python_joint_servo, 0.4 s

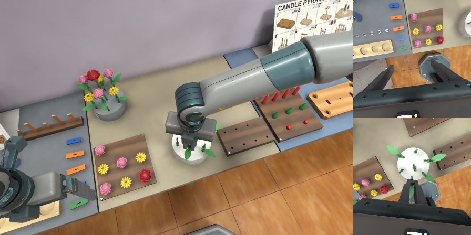R joints 121 13 -117 106 -63 66 110, 527 -8 152, -1 -1 -100, -51 -86 1, 13. L joints -19 129 27 124 123 -73 45, 442 355 244, 0 0 -100, 0 -100 0, 128. Torso joints 596. Base. Camera 298 90 793, 47 -12 -88, -29 -96 -2
right.servo_j([2.118, 0.232, -2.047, 1.856, -1.107, 1.145, 1.921])
right.gripper.move(0.013)
left.servo_j([-0.327, 2.245, 0.474, 2.170, 2.141, -1.274, 0.785])
left.gripper.move(0.128)
torso.move(0.596)
base.move(0.000, 0.000, 0.000)

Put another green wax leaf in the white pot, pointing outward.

right.servo_j([2.102, 0.228, -2.061, 1.863, -1.128, 1.126, 1.931])
right.gripper.move(0.009)
